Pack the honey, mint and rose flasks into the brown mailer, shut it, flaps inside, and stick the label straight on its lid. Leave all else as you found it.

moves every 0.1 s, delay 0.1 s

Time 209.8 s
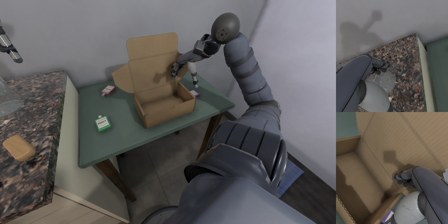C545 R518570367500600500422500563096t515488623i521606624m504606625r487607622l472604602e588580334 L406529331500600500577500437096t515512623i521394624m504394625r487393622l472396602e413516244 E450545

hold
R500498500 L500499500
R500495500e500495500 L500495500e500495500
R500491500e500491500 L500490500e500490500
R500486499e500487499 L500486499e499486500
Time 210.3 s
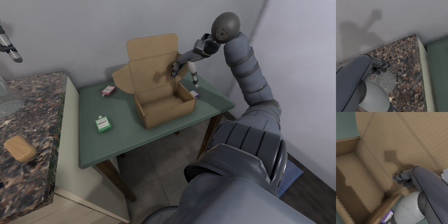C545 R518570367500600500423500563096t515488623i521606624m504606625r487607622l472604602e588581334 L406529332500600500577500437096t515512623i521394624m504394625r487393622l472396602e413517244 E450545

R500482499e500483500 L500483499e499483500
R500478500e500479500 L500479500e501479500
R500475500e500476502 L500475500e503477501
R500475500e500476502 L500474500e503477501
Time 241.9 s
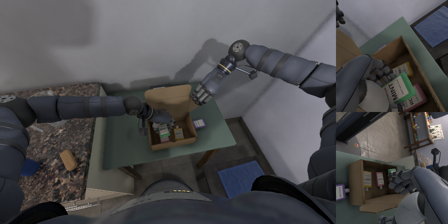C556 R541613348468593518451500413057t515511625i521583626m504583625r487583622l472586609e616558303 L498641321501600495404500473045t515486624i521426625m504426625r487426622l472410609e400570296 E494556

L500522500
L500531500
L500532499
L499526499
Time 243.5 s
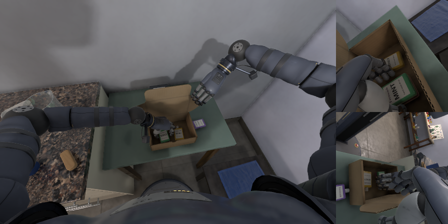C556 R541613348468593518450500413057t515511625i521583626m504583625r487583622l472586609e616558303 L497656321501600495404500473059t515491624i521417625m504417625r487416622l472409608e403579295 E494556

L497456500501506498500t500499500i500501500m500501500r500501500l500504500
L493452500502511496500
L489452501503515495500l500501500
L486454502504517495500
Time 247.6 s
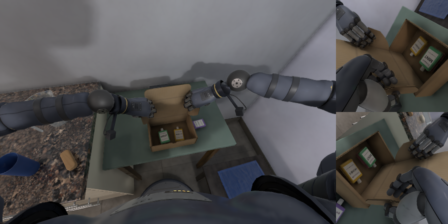C556 R533623341490593536404500472015t515536621i521564624m504569624r487568622l473580609e625557293 L476622329494593537401500486015t516464622i521438624m504432624r487433622l473423609e382564280 E494556

R486499493500511500500t502508498i500496500m500496500r500496500l499499500 L516500498500489500500t501495499i500502500m500502500r500504500
R484499493500507500500t501502500i500500501m500498501r500496500 L517499500500492500500t500500501i500499501l499502500
R484499495500505500500t501498501i500501501m500499501r500496500l499499500 L517500501500495500500t500502501i500498501m500501501r500504500
R484500497500503500500t501497502i500502501r500496500 L516500503500497500500
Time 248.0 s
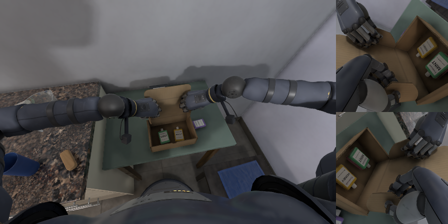C556 R527622337495593537401500487008t515539621i521560624m504565624r488564622l473579609e624557295 L483622328489593536404500471014t515466623i521439624m504435624r487437622l473426609e387570284 E494556

Rt501497501i500503501m500501500r500499500 L509500502500499500500t501501500i500498501m500499501r500501500
R501501500500497500500t500493501i500507501m500505500r500506500 L499500500500502500500t501506501i500493501m500495501r500494500l500499500
R512501502500494499500t500486501i500512501m500510501r500512500l500501500 L488501498500506500500t500512501i500489501m500491501r500488500l500496501
R519500505500491499500t500485501i500512501m500510501r500512500l500501500 L480501497500510500500t500512500i500489500m500491500r500490500l500495500
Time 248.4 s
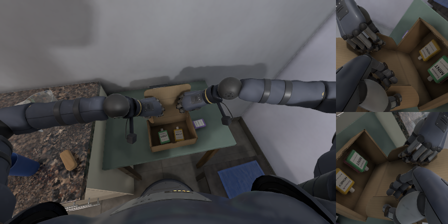C556 R525622337495593537401500486022t515530623i521566625m504568625r488566622l473578609e622558297 L485622328490593536404500472025t515472624i521433625m504431625r487435622l472426609e390571287 E494556

R521498506500489500500t500488500r500509499 L478499497500511500500t500510500i500493500r500491499
R520496506500488500500t500493500i500503500 L479495498500511500500t500506500
R515490503500491500500t500498500r500502500 L485489496500509500500t500502500
R509481498500495500500 L492481494500505500500t500499500r500499500
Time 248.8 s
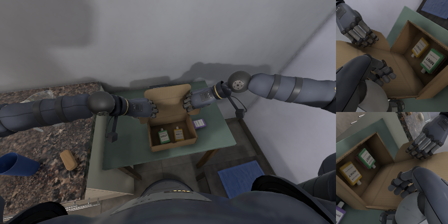C556 R534621339489593535404500471045t515516624i521576626m504576625r487577621l473579609e626556292 L476621327496593537401500488045t515484624i521424625m504424625r487424621l472421609e382565280 E494556

R505480494t500501500 L498480493
R502485495500499500500t500501500 L500485495
R501492498e502494498 L500492498
R500497500
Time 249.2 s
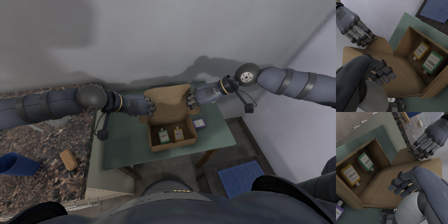C556 R536614338488593535406500467044t515517624i521576625m504576625r487577622l473579609e628554289 L475613325497593538400500491044t515483624i521424626m504424625r487423621l472421609e379561278 E494556

L500500500
hold
hold
hold
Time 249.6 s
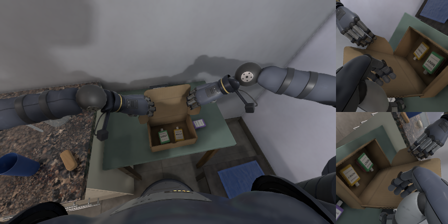C556 R536614338488593535406500467044t515517624i521576625m504576625r487577622l473579609e628553289 L475613325497593537400500491044t515483624i521424626m504424625r487423621l472421609e379561277 E494556

R498494498499502502500t500496500i500504500m500504500r500504500l500504500 L504498499498498502500t500504500i500496500m500496500r500496500l500497500
R495488495496505505500t500488500i500513500m500513500r500512500l500510500 L510496497496495503500t500506500i500494500m500494500r500494500l501497500
R492481493493508508500t500482500i500518500m500518500r500516500l500514498 L520495494495490504500l501497500e520496526
R489475491491510510500r500514500 L529498491494486505500i500497500l500497500e529501534
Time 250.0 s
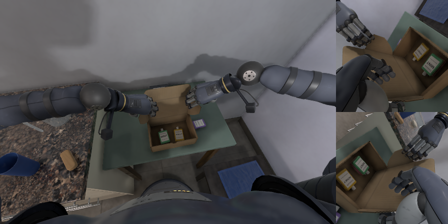C556 R534610336485594532404494472061t515509624i521585626m504585626r487585622l472587609e629553288 L478613323492594533401497485053t515487624i521420626m504419625r487419621l473418609e382560281 E494556

R486473492491510511500 L535506488493484503500e537511535
R484474495490510511500l500502499 L538515485493483500500e541519531
R481476498490510511500 L535522484495482497500l500499500
R479478501490510512500l500501500 L531526484497482494500
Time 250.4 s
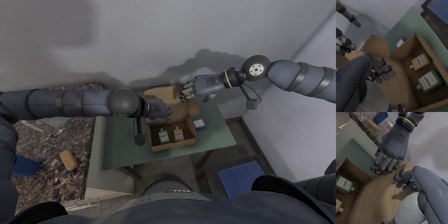C556 R527598333474594521404476490081t515498624i521595626m504595625r487596622l473594607e629552287 L493617318483596520408491462056t515489624i521418626m504418625r487418621l473416609e396564295 E494556

R478482506489510512500 L525528484499483492500
R478485510489510512500l500501500 L520528484500484491500
R478490516490509513500 L514527485501485489500
R479497521490509513500 L508527487503486488500
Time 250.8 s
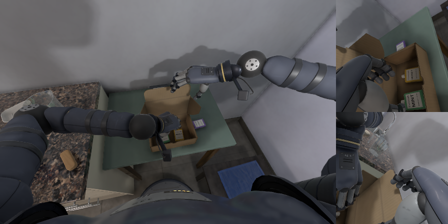C556 R517591336459591511410458509082t515498624i521595625m504595625r487596622l473596607e627552290 L504629311490598515420501440056t515489624i521418626m504418625r487418621l473415609e407581297 E494556

R483508522490508513500l500501500 L501528489505488487500
R487515521490506513500 L496527491506490486500
R492517515492504511500 L492524493507494487500e480522465
R496515509496503508500e495518501 L491519496508497490500e481513470
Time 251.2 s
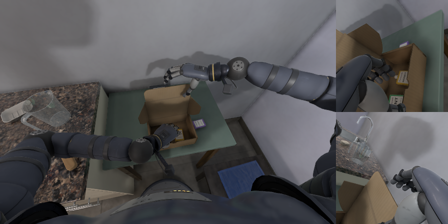C556 R510594345444583502421445526082t515498624i521595625m504595625r487596622l473595607e622560296 L505641306507597522434521428056t515489624i521418626m504418625r487418621l473415609e405597284 E494556

R499509503498502504500e499508499 L493512498506499494500
R500503500 L497506499
L499502500501500499500
hold
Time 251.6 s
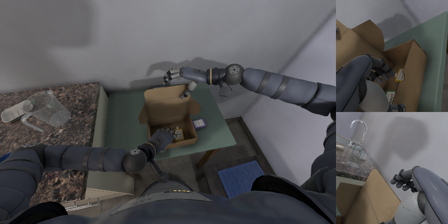C556 R509597346439579501424442530082t515498624i521595625m504595625r487596622l473595607e621565296 L503645306514595529437531429056t515489624i521418626m504418625r487418621l473415609e399601275 E494556

hold
hold
L500506500
R500500500 L500513500
R500503501 L499518500500502500500
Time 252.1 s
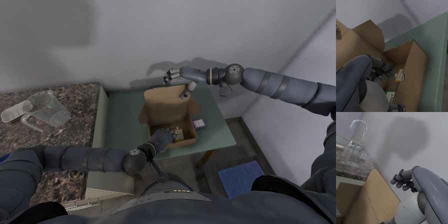C556 R509597346439580501424442530082t515498624i521595625m504595625r487596622l473595607e621565296 L503646306514595529437531429056t515489624i521418626m504418625r487418621l473415609e399601274 E494556

R500508501 L499520501500506500500
R499512501 L498515501500510500500
R499515501501499500500 L497507501500513500500e491484508
R500512499505498501500 L497503501500511500500
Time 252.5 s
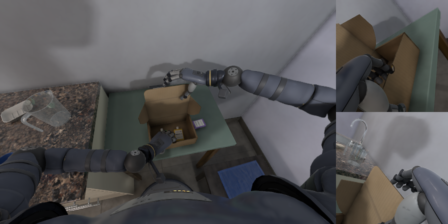C556 R509600346439580501424442530082t515498624i521595625m504595625r487596622l473595607e621567296 L502654306516595528431531435056t515489624i521418626m504418625r487418621l473415609e398601273 E494556

R501507495510498502500 L499501501500507500500
R503503491514497503500
R503502489517496503500 L500500499500501500500
R503502488518496503500
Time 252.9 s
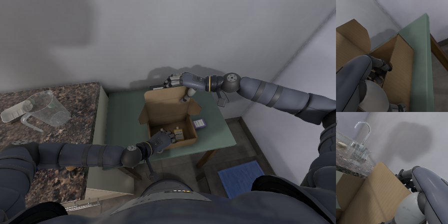C556 R509604345437577509425437519082t515498624i521595625m504595625r487596622l473595607e621573292 L502655306519595526424531443056t516489624i521418626m504418625r487418621l473415609e395596275 E494556

R503502489517496503500
R503503489517495503500
R503503489518495504500
R502504489519496504500t497500500e498526479
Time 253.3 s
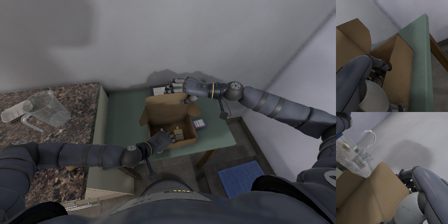C556 R510605340433570525427431496082t517498624i520596625m504595625r487596622l473595607e623581285 L502655306520595525424531443056t515489624i521418626m504418625r487418621l473415609e395596276 E494556

R502506490519497504500e495529477
R502507491519498504500t495501500i502498500e495527476
R502508492519499504500t494500500e494525477
R501511493519500503500t493500500i502497501 L500500500
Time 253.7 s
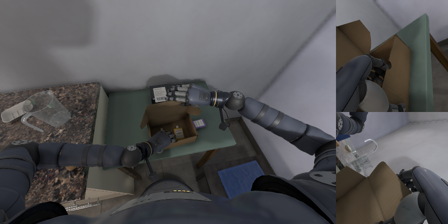C556 R511606336427556540432431474082t519499624i520597625m504595625r487596622l473595607e622592275 L502655306519595525424531443057t515489624i521417625m504418625r487418621l473415609e395596276 E494556

R500515495518500503500t493499500i502497501
R500521497515499503500t494498500e481531478
R499527501510499502500t496498499i502495501 Li500502500
R498531505505500500500i502495501
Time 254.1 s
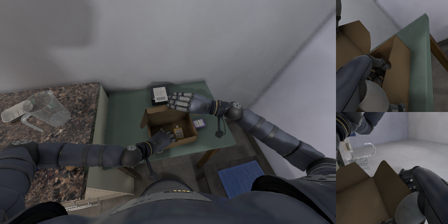C556 R512611334425541552436436457082t513499625i521598625m504595625r487596622l473595607e617603265 L502655306519595525424531443057t515489624i521417625m504418625r487418621l473415609e395596276 E494556

R498532508t501501500i501495501m500499500r500494500l500497501 Li501502500
R497527508t503505501i501492502m500498500
R497518507500500499500t503500500i501494501m500501500r500501500l499503499
R498511505t502498500i502493502m501500500
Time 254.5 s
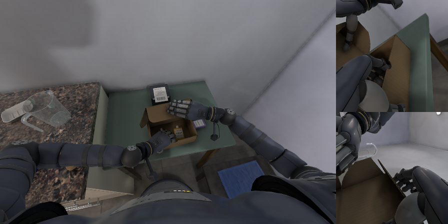C556 R511622336424537553437437454083t513500625i520600624m503595625r487591622l473590609e611611262 L502655306519595525424531443056t515489624i521418625m504418625r487418621l473415609e395596276 E494556

Ri502492501
Rt501498500i502490502m502496501
R498504501i502489502
Ri502489502m502495501
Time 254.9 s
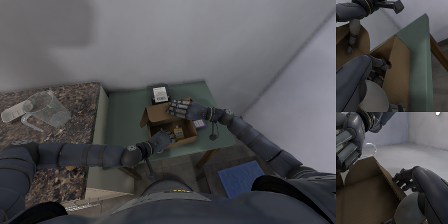C556 R511623337424536553438436454087t515497624i520600624m503599625r487595622l472596606e609612262 L502655306519595525424531443056t515489624i521418625m504418625r487418621l473415609e395596276 E494556

Rt500501500i502488502m502494500
Ri502488502
R499500498498501498500i502487502m502494500
R500495494494502498500t499501500i502487502m502494500
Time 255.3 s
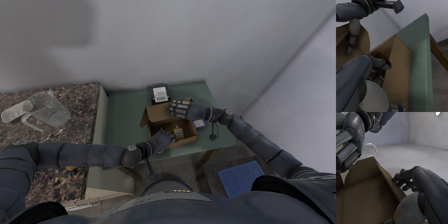C556 R511623337423536553438436454086t516497624i520599625m504598625r487595622l472597606e609612262 L502655306519595525424531443056t515489624i521418625m504418625r487418621l473415609e395596276 E494556

R501487489489503498500t499502500i502487501m501495500
R502478486485504498500 Li500502499
R502473485483504498500m499502500 L500499500500498500500
R502472485482504498500t500502500i500495500m499498500r500499500l500499501 L501498500500494500500
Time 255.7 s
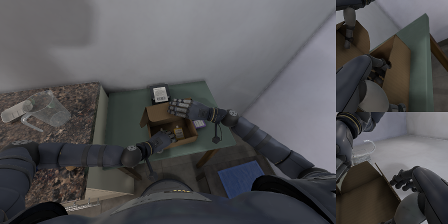C556 R512617332426545550435431467076t515499624i522589626m506592625r487595622l472597606e616606261 L502655306520595525424531443056t515489624i521418625m504418625r487418621l473415609e395596276 E494556

R502476484481503498500t500503500i499500499m499499500r500492500l500492503 L502495499500490500500
R504480484481501499500t500509501i499499500m499496500r500495500 L502491499500487500500i500499501
R504483488482501499500t500503500i499505500m499499500l500498501 L500483498501488499500i500498501
R503485494482501500500t500501500m500499500 L496475496501491498500t500501500i500497501m500498500r500498500l500499500e499502497
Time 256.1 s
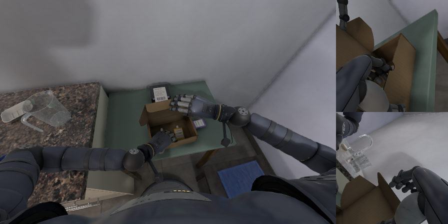C556 R514608325430560539432427490070t515503625i522585625m504590625r487590622l472590609e627592264 L502652306516595527432531433055t515489624i521419625m504418625r487418621l473415609e398601273 E494556

R503485499481502500500 L485476493502491495500t500507500i500492500m500493500r500493500l500493500e486497487
R502484503481503500500 L473484489503490491500m500493500e474497468
R501483506482504499500 L461493488504488490500e466493455
R502484508483506498500 L452499490504486490500l500500501e464486452
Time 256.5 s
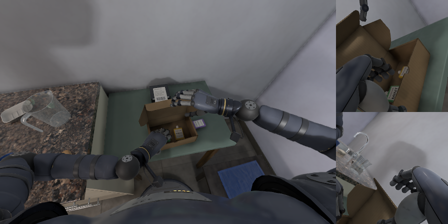C556 R515601323431569523432428513070t515504625i521589626m504589625r487590622l472592608e631579269 L496643303519593533446538425067t515494625i521412625m504412625r487412621l473409608e392601266 E494556

R504484512483507498500 L448503497503486492500
R505483515483508497500 L449506506502486495500
R507484519484509496500e500472513 L454502517501485497500l500499500
R508485522485510496500 L461497526500485499500
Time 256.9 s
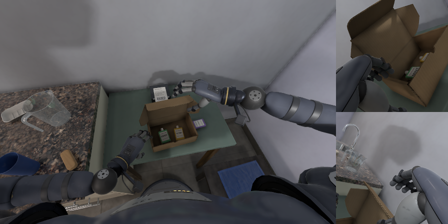C556 R517594328436576511432437537070t515504625i521590626m504589625r487590622l472592608e633564277 L475643302522588542467547418070t515496624i521410625m504411625r487411621l473410609e379593247 E494556

R510489524486511495500 L472489535499486501500
R514493526488513494500 L485480541498487503500e504497523
R518501527491514492500 L497471542497487506500e513503537
R523509528494515491500 L507464539496487508500e521508546
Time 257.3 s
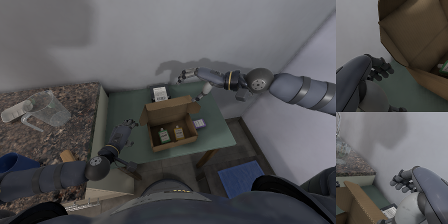C556 R522590338443582505436452559070t515504625i521590626m504589625r487590622l472592608e633556281 L461639317512589544486546412070t515496624i521410625m504411625r487411621l473408608e377588250 E494556

R525519524498514490500 L511463531496488508500e526508547
R525529519503513488500 L512467523496490507500
R521536512507512487500 L508478513497494505500
R516539508509511487500 L503490505
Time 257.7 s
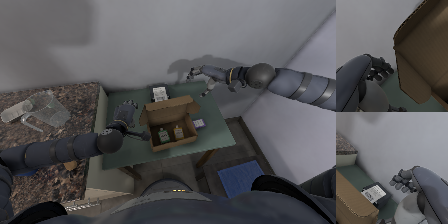C556 R532598349458590512443463574070t515504625i521590626m504589625r487590622l472592608e632556281 L464624330495592539497539408070t515496624i521410625m504411625r487411621l473408608e386592269 E494556

R511539506510510488500 L500498500500499501500
R507538505510510488500
R505530504508508490500 L500501500
R503520503506505493500
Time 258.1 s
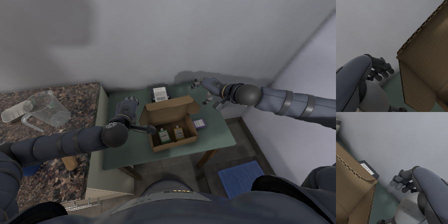C556 R539616352479593530448463577070t515504625i521590626m504589625r487590622l472592608e631565281 L465621332492592538499538407070t515496624i521410625m504411625r487411621l473408608e389592272 E494556

R501511501504503496500
hold
hold
hold
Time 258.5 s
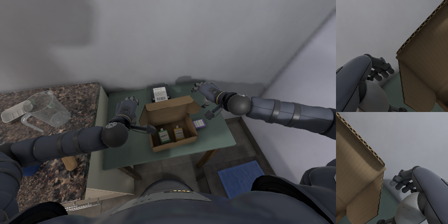C556 R540622353487592536450462578070t515504625i521590626m504589625r487590622l472592608e629569282 L465621332492592538498538407070t515496624i521410625m504411625r487411621l473408608e389592272 E494556

hold
R497500499 L502500501
R494500498499500500500 L506500502499500499500
R490501496498500500500 L510500502498501498500
R487501494497499501500 L513501502498503498500
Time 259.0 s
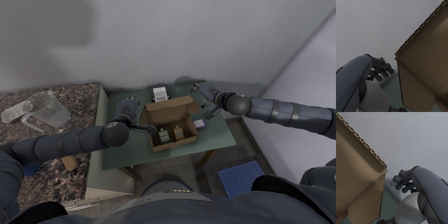C556 R538621353486592536450463578070t515504625i521590626m504589625r487590622l472592608e629570283 L466622332493593537499537407070t515496624i521410625m504411625r487411621l473408608e390593273 E494556

R484501492496496503500e497499507 L517501502499505495500
R484500490496493506500 L518500500499507492500
R484500491495490508500 L517500500499510490500
R485501492494488509500 L516500501500512489500
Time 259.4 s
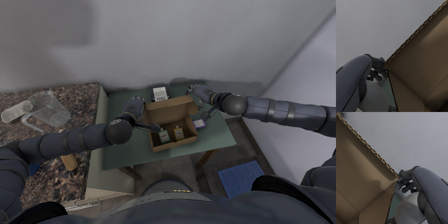C556 R532622349480593530447464577070t515504625i521590626m504589625r487590622l472592608e627570285 L473622333502594535495535407071t515496624i521410625m504411625r487411621l473408608e392594274 E494556

R486501494494486511500 L514500502501513488500e487492491
R488501494495485511500t501501500 L512501501502514488500
R491502493496485510500 L511502499502515489500t501499500
R492503492497485510500 L510503497503515491500
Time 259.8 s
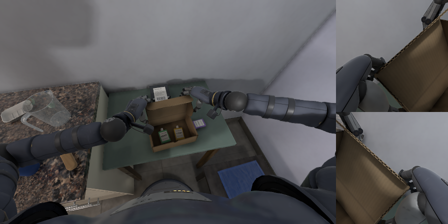C556 R525622346462591516437462568070t514504624i521590626m504589625r487590622l472592608e627566287 L480622333524591534482538409071t514497624i521410625m504411625r487411621l473408608e387591270 E494556

R493504492499486509500t502501500 L509504496503514492500
R496505493500487507500 L508506495503514493500
R498507492500487505500t503501500 L507507494503513495500t502499500
R499508491500488504500 L506508493503512496500
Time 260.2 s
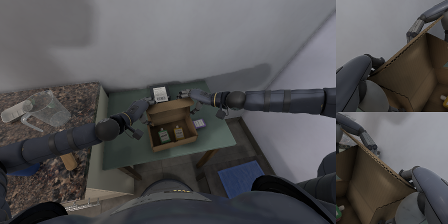C556 R522623342448585504430454554070t514504624i521590626m504589625r487590622l472592608e624554295 L485623332542586530468545417071t514496624i521410625m504411625r487411621l473408608e382589265 E494556

R499509490501488504500e492498510 L505509492503512497500t502498500i500501500e498501495
R500509490502489503500e496506505 L505509492504511499500e497497498
R501510490503490502500e499508501 L504509492504510500500
R502510491505491501500i500499500e499510500 L503509492505509501500
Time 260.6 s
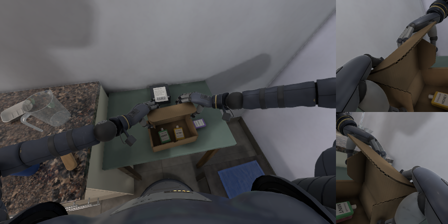C556 R522626338443582496424449540071t516504624i521590626m504589625r487590622l472592608e620551300 L488627328550583526455550426071t515496624i521410625m504411625r487411621l473408608e381587263 E494556

R502510492505491501500e499511500 L503510491505509501500t500498501
R503510493504491502500t500502500e498511501 L502510492505510501500i500503501
R503510493504490502500i500497500e498511501 L501510492504511501500
R504509494504488501500t499503500e497510502 L500509494504511501500
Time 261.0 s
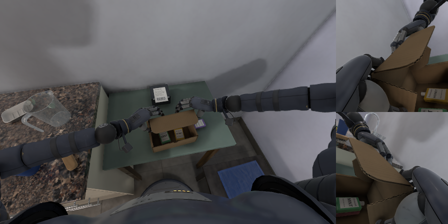C556 R523631334442581494420445525072t517503624i521591625m504589625r487590622l472592608e619556300 L489631325553581525445555437072t516496625i521409625m504411625r487411621l473408608e381588262 E494556

R504509495504488501500i501497500e495510504 L499509494504512500500t499497500i500503500m500501500r500504500l500505501
R504508497503489502500i501496500e493507506 L498509495504512500500t499492500i500505500m500502500
R503507497502490502500t499503500e493504507 L498507496503510500500t499493500i500505500
R502504499502493501500i500496500e494503506 L499504498502507500500m500502500r500502500
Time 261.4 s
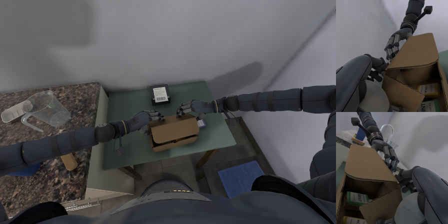C556 R524635331442580488419442508071t516504624i521591625m504589625r487590622l472592608e617559301 L488635321556580520435558451070t516495625i520408625m504412625r487414621l473413609e380586263 E494556

R501502499501496500500t498503501i500496500 L500503499t500495500i501506500m500502500r500503500l500501500
Ri500496500 L500500500500502501500m500502500l500502500
L500500499m500502500r500502500l500502500
L501500500500500500500t500498500
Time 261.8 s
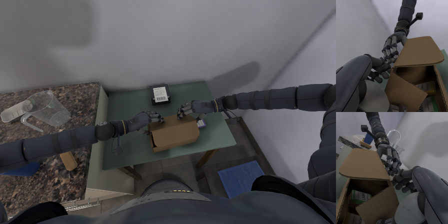C556 R525636331442580485419441502070t515504625i521589625m504589625r487590622l472592608e616560303 L488636321557580518431559457065t516492625i521410625m504414625r487417621l473415609e380584265 E494556

Ri500496501 Lt500499500i500503501
Rt499503500 Lt499500500m500499500
Li500502500
Rt500502500m500499500r500493500l500494501
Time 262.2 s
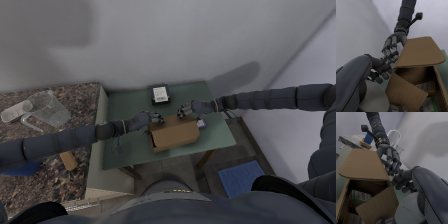C556 R525636331442580485419441502070t515504625i521589625m504589625r487590622l472592608e616560303 L488636321558580518432559457066t516493625i521411626m504415625r487417621l473416609e380584265 E494556

Rt500506500i500495500m500498500 Lt500499500
R500501500i500496500 L500500500
Ri500496500m500498500l500499500 L497498500i500501500
Ri500495500r500499500l500498500 L493494500t501498500i500502500
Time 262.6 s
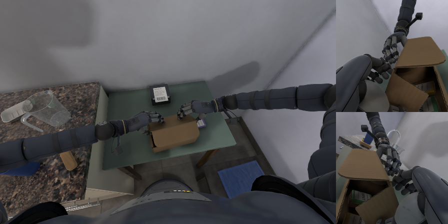C556 R525636331442580485419441502067t515505625i521588626m504588625r487583622l472586609e616560303 L488636321558580518432559457067t515494625i521411625m504414625r487418621l473416609e380584265 E494556

Rt500503500i500495500r500499500 L489488501499497501500t501492500i500504500m500502500
Rt500501500i500496500 L486483503498493502500t500492500i500504500
Rt499500500i500497500 L488481506496490504500t499492500i500504501m500503500
Rt499500500 L492482509494486506500t499493499i500506500m500504499
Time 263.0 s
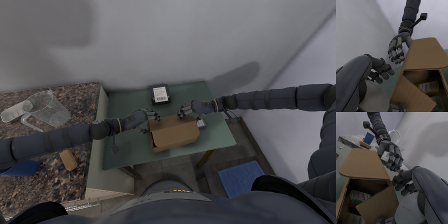C556 R525636331442580485419441502067t515506625i521588625m504587625r487583622l472584609e616560303 L484631321555581519433557453059t516489625i521415625m504416625r487418621l473416609e377579263 E494556

Rm500501500 L499483512493484507500t499501500i500502500m500502500
Rt500501500i501497500 L505483513493484508500i500501500m500501500
Rt500500499 L510484512493485508500
L514486510493485508500t500501500
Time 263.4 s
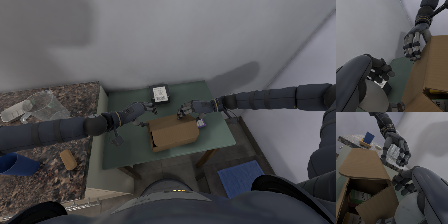C556 R525636331442580485419441502068t515504625i521589625m504587625r487582622l472584609e616560303 L482623326542588522441545433053t515487625i521418625m504418625r487418621l473416609e377569270 E494556

Ri500497500 L517488507493485509500
Rt500501501 L519489505493485509500e529490539
L521490502493485509500e535492540
L522492499493485509500
